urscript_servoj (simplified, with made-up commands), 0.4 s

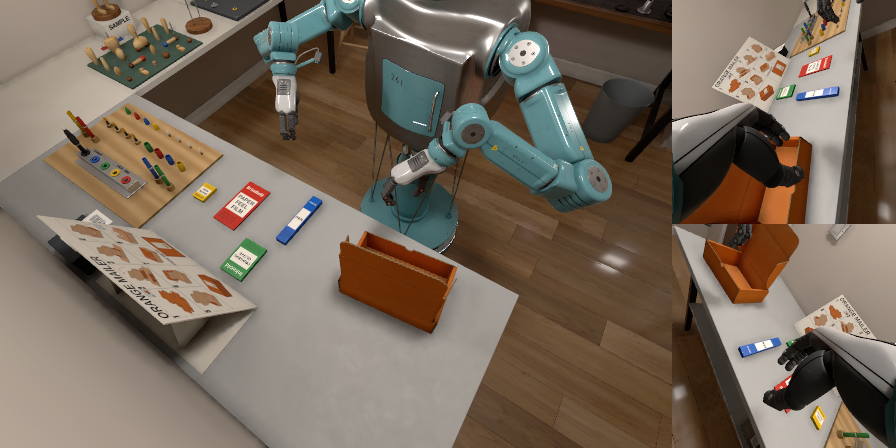R joints 53 51 -31 136 62 -89 27, 435 -183 192, 0 0 -100, 82 57 0, 45, tips 15 17 125, 21 77 126, 4 77 125. L joints 54 54 -34 136 64 -86 28, 434 188 192, -1 0 -100, -82 57 0, 45, tips 15 -17 124, 21 -77 125, 5 -77 125. Torso joints 240. Base. Camera 903 432 853, -38 -40 -83, -66 75 -5
right: servoj([0.9177, 0.8865, -0.5418, 2.3721, 1.0870, -1.5617, 0.4697])
right: rq_move(135)
right: set_thumb([0.015, 0.017, 0.125])
right: set_index([0.021, 0.077, 0.126])
right: set_middle([0.004, 0.077, 0.125])
left: servoj([0.9502, 0.9450, -0.5869, 2.3717, 1.1185, -1.5070, 0.4910])
left: rq_move(135)
left: set_thumb([0.015, -0.017, 0.124])
left: set_index([0.021, -0.077, 0.125])
left: set_middle([0.005, -0.077, 0.125])
set_torso([0.240])
set_base([0.000, 0.000, 0.0000])

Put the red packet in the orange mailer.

right: servoj([0.9208, 0.8830, -0.5447, 2.3734, 1.0852, -1.5658, 0.4729])
right: rq_move(136)
right: set_thumb([0.015, 0.016, 0.125])
right: set_index([0.021, 0.077, 0.125])
right: set_middle([0.004, 0.077, 0.126])
left: servoj([0.9461, 0.9501, -0.5836, 2.3734, 1.1202, -1.5025, 0.4895])
left: rq_move(134)
left: set_index([0.021, -0.078, 0.125])
set_base([0.039, -0.102, -0.0883])
